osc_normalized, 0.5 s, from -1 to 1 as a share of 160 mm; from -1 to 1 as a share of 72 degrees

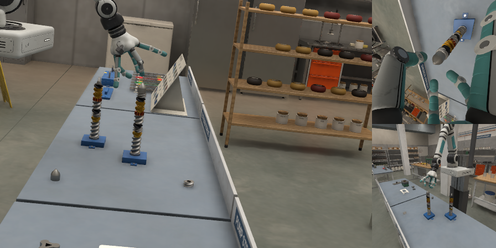R 487 180 337, 48 20 -85, -61 77 -17, 50, tips 0 -33 146, 108 -35 133, 19 27 147, -20 27 147, -113 -36 129. Base. Camera 824 -1738 677, -7 97 -25, 99 10 13

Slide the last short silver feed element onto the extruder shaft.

[0.476, -0.334, -0.257, -0.103, -0.070, 0.080, 0.36, 0.000, 0.000, 0.000, 0.000, 0.000, 0.000, 0.000, 0.000, 0.000, 0.000, 0.000, 0.000, 0.000, 0.000, 0.000, 0.000, 0.000, 0.000]
